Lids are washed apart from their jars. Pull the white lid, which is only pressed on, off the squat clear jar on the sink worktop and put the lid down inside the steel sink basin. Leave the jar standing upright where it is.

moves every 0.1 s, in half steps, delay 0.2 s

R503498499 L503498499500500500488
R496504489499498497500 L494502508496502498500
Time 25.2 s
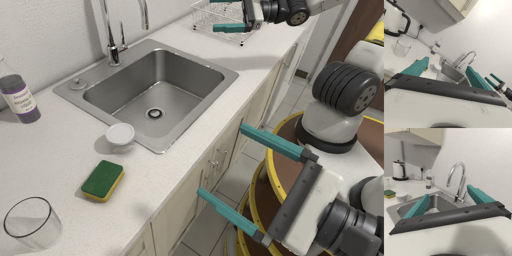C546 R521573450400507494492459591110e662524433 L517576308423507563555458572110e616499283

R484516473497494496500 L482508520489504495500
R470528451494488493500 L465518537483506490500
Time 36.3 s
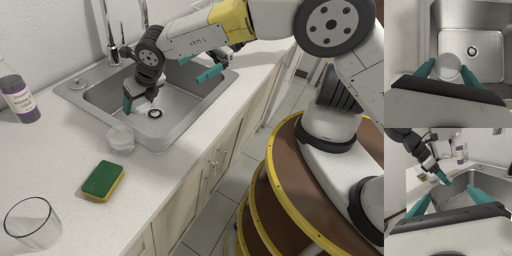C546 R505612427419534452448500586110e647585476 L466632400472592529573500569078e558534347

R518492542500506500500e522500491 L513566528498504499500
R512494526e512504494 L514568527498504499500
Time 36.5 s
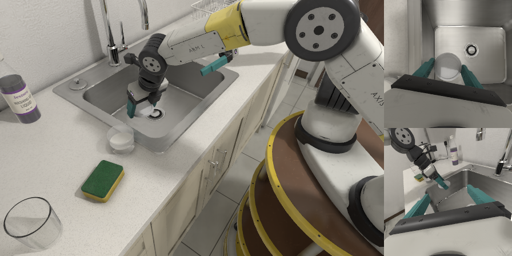C546 R509610436418534455452500588110e653587473 L467640404474592528574500567078e557539350

L513570524496504498500
R502498501 L512568521
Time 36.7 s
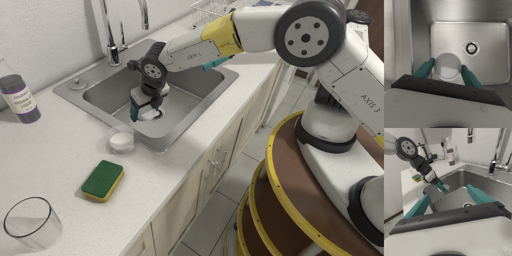C546 R511609441417534457454500589110e656587472 L468647407475593527575500566078e555543353

L512568521500502500500
R503498499 L511566519500502500500
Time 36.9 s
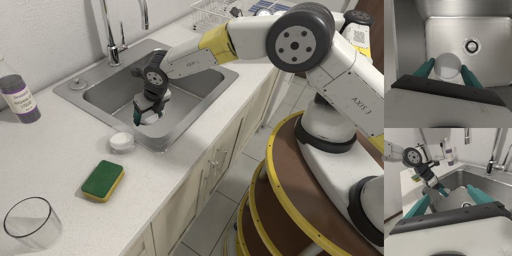C546 R511609442416534457454500589110e657587471 L470655410477594526576500565078e554548356

L508562515
L507552512
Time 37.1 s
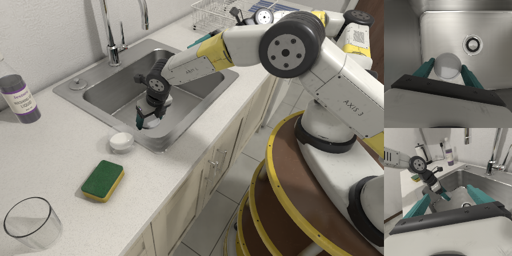C546 R511609442416534457454500589110e657587471 L471663412477594526576500565078e552553358

L507542508
L506530505
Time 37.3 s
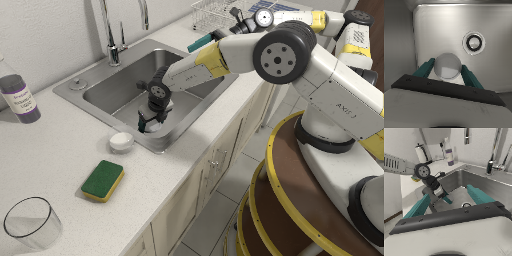C546 R511609442416534457454500589110e657587471 L472670414478594526577501564078e551558360

L505522503
L504516502
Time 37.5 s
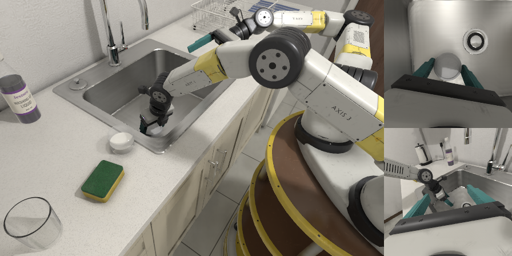C546 R511609442416534457454500589110e657587471 L472676415478594526577501564078e551561361

L503510499
L501504498
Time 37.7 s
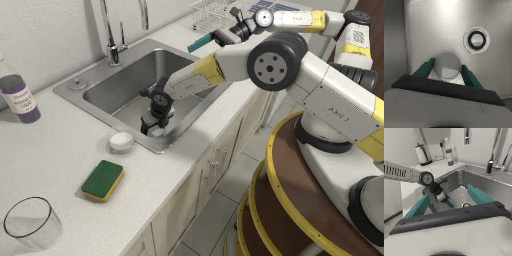C546 R511609442416534457454500589110e657587471 L473678416477594526577501564078e550563362

hold
hold
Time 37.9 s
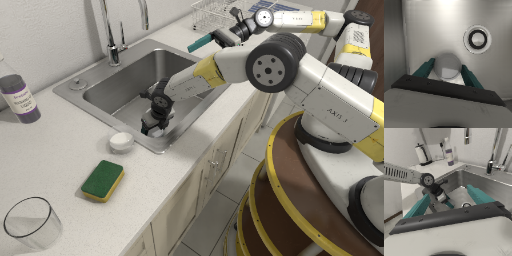C546 R511609442416534457454500589110e657587471 L473680416477594526577501564078e550564362

hold
hold
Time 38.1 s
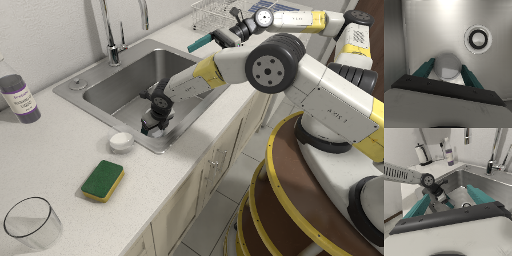C546 R511609442416534457454500589110e657587471 L473680416477594526577501564078e550564362

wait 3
L501496498501500498532
hold
L503496499500500500500
hold
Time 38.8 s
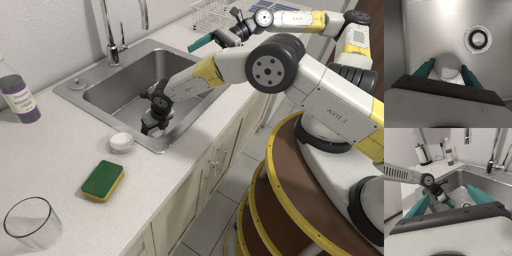C546 R511609442416534457454500589110e657587471 L472680416478594526577500564078e550564362

hold
L501496498
